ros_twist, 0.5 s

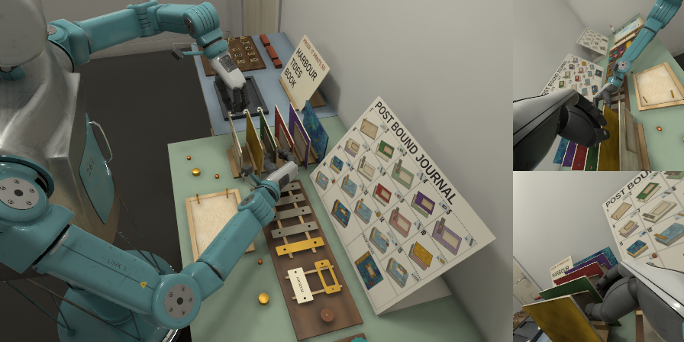R 594 29 82, 1 97 -26, 100 0 5, 19, tips 15 30 124, 21 63 126, 4 64 125. L 493 111 208, 0 0 -100, -57 82 0, 6, tips 15 -36 125, 21 -57 125, 4 -57 125. Base. Camera 368 -622 781, 17 65 -74, 97 -25 1

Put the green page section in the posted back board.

right_twist: {linear: {x: 0.000, y: 0.000, z: 0.000}, angular: {x: 0.00, y: 0.00, z: 0.00}}
right_gripper: {position: 0.001}
right_thumb: {thumb_x: 0.000, thumb_y: 0.012, thumb_z: 0.000}
right_index: {index_x: 0.000, index_y: -0.018, index_z: 0.000}
right_middle: {middle_x: 0.000, middle_y: -0.014, middle_z: 0.000}
left_twist: {linear: {x: 0.000, y: 0.000, z: 0.000}, angular: {x: 0.00, y: 0.00, z: 0.00}}
left_gripper: {position: 0.006}
left_thumb: {thumb_x: 0.000, thumb_y: 0.000, thumb_z: 0.000}
left_index: {index_x: 0.000, index_y: 0.000, index_z: 0.000}
left_middle: {middle_x: 0.000, middle_y: 0.000, middle_z: 0.000}
cmd_vel: {linear: {x: 0.000, y: 0.000}, angular: {z: 0.000}}
